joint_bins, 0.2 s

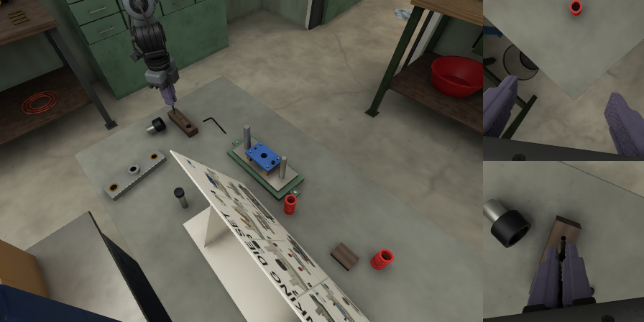R joints -50 43 38 61 -57 -14 -54, -10 -704 84, 0 -1 -100, -97 24 0, 8. L joints 94 11 -115 98 -58 -3 -107, 452 -9 308, 9 -13 -99, -97 20 -11, 94. Torso joints 670. Base. Camera 643 -398 627, -60 -9 -79, -8 100 -5

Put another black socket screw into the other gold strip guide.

110 122 139 164 120 122 113 1 128 128 128 128 128 128 128 255 127 128 128 128
